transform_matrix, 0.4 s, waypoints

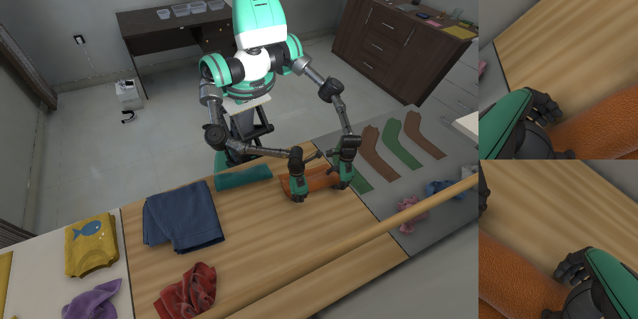R 601 -92 846, -29 14 -95, 94 -16 -31, 50, tips 15 14 124, 21 79 126, 4 79 125, -13 80 121, -28 82 109. L 644 82 846, -32 -4 -95, -94 16 31, 50, tips 15 -14 124, 21 -79 125, 4 -79 125, -12 -80 122, -27 -82 109. Base. Camera 903 -583 1738, -52 31 -80, 51 86 1
right matrix: 0.198 0.936 -0.292 0.601 0.977 -0.162 0.142 -0.092 0.085 -0.313 -0.946 0.846; gripper: 0.050; thumb: 0.015 0.014 0.124; index: 0.021 0.079 0.126; middle: 0.004 0.079 0.125; ring: -0.013 0.080 0.121; little: -0.028 0.082 0.109
left matrix: -0.142 -0.937 -0.320 0.644 -0.986 0.164 -0.041 0.082 0.091 0.309 -0.947 0.846; gripper: 0.050; thumb: 0.015 -0.014 0.124; index: 0.021 -0.079 0.125; middle: 0.004 -0.079 0.125; ring: -0.012 -0.080 0.122; little: -0.027 -0.082 0.109
base: 0.000 0.000 0.000

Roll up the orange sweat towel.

right matrix: 0.201 0.927 -0.317 0.601 0.976 -0.162 0.145 -0.088 0.083 -0.338 -0.937 0.828; index: 0.020 0.080 0.125; little: -0.027 0.082 0.109
left matrix: -0.147 -0.925 -0.351 0.643 -0.985 0.168 -0.030 0.081 0.087 0.341 -0.936 0.827; gripper: 0.051; index: 0.021 -0.080 0.125
